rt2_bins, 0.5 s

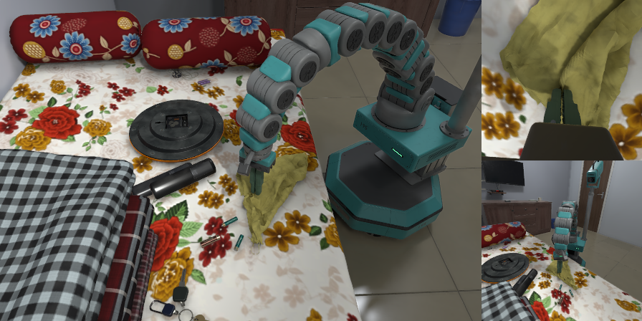R 685 92 22, 0 0 -100, -52 86 0, 2. Camera 1035 641 771, -34 -62 -70, -87 49 -1

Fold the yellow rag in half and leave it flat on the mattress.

0 118 143 157 129 127 139 238
